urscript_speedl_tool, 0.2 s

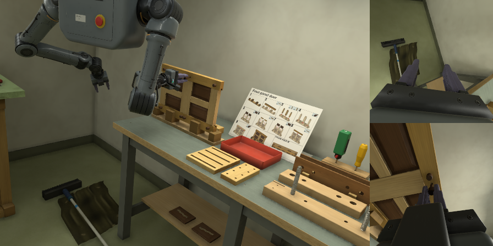R 39 346 1633, 70 0 71, 2 -100 -3, 14. L -444 522 1883, 6 79 61, 91 -30 29, 58. Base. Camera 1452, 4 34 94, 99 -12 0

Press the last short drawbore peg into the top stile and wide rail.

speedl(in_tool([-0.002, -0.001, 0.021, 0.00, 0.00, 0.00]), a=5) # right
rq_move(254) # right
speedl(in_tool([0.000, 0.000, 0.000, 0.00, 0.00, 0.00]), a=5) # left
rq_move(99) # left
set_base([0.000, 0.000, 0.00])
